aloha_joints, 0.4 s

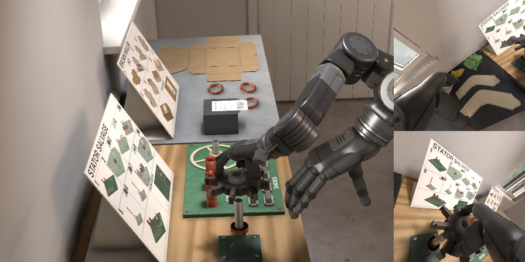R joints 131 10 -115 80 -107 88 -75, 655 -87 170, 16 -13 -98, 77 -61 21, 77, tips 15 2 125, 23 94 126, 8 94 125, -10 42 56, -22 42 51. L joints 135 52 -76 91 -93 101 -141, 528 284 359, -1 0 -100, -100 0 1, 96, tips 15 12 123, 21 -106 124, 4 -106 125, -13 -107 122, -28 -104 102. Torso joints 142. Base. Camera 723 1145 939, 1 -89 -45, -100 1 -5
[2.360, 0.900, -1.320, 1.592, -1.621, 1.758, -2.461, 1.00, 0.015, 0.012, 0.123, 0.021, -0.106, 0.124, 0.004, -0.106, 0.125, -0.013, -0.107, 0.122, -0.028, -0.104, 0.102, 2.295, 0.174, -2.004, 1.389, -1.862, 1.542, -1.315, 0.80, 0.015, 0.002, 0.125, 0.023, 0.094, 0.126, 0.008, 0.094, 0.125, -0.010, 0.042, 0.056, -0.022, 0.042, 0.051, 0.142, 0.000, 0.000, 0.000]

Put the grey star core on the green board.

[2.359, 0.904, -1.320, 1.595, -1.621, 1.757, -2.462, 1.00, 0.015, 0.012, 0.123, 0.021, -0.106, 0.124, 0.004, -0.106, 0.125, -0.013, -0.107, 0.122, -0.028, -0.104, 0.102, 2.322, 0.422, -2.052, 1.539, -1.946, 1.432, -1.413, 0.65, 0.017, 0.036, 0.122, 0.022, 0.076, 0.126, 0.006, 0.076, 0.123, -0.010, 0.042, 0.057, -0.021, 0.042, 0.050, 0.143, 0.000, 0.000, 0.000]
